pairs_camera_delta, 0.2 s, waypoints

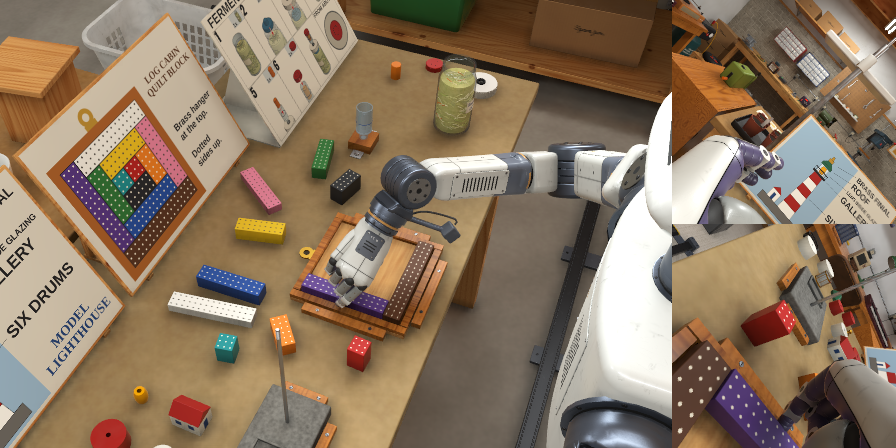R 15 116 1267, -37 56 74, -38 64 -67, 14, tips 16 26 124, 16 65 125, 7 45 63, -10 43 56, -22 42 51. L -176 359 739, -30 -66 69, 95 -20 22, 96, tips 15 12 123, 21 -106 124, 4 -106 125, -13 -107 122, -28 -104 102. Base. Camera 1043, 0 -68 -74

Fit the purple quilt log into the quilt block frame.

R: position x=-1 y=+2 z=-1 grip=-14 thumb thumb_x=+1 thumb_y=+15 thumb_z=-4 index index_x=+2 index_y=-13 index_z=-4 middle middle_x=+0 middle_y=+0 middle_z=+0 ring ring_x=+0 ring_y=-1 ring_z=+0 little little_x=+0 little_y=+0 little_z=+0 | L: position x=+0 y=+0 z=+0
